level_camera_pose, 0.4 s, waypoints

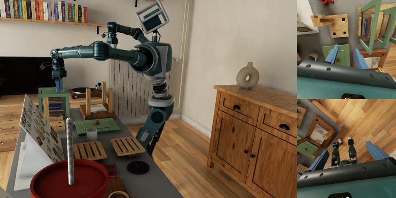R -282 172 1886, 0 100 0, 24 0 97, 110. L -515 354 1365, -1 100 3, -10 -3 99, 46. Base. Camera 593, 2 27 96, 100 -6 0
R430543721500600500524500597110 L371588591499600503490497599046 B500500500

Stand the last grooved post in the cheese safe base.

L360589568500600500460500592046
